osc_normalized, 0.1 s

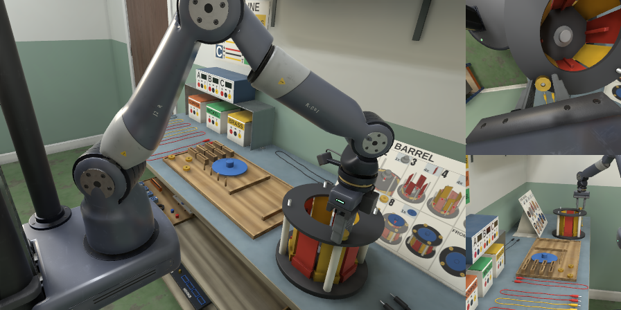R 418 -328 190, 0 0 -100, 99 14 0, 36. Base. Camera -73 -557 605, 56 70 -45, 79 -61 4

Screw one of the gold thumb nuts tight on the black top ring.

[-0.002, 0.002, -0.001, 0.000, 0.000, 0.071, 1.00, 0.000, 0.000, 0.000]
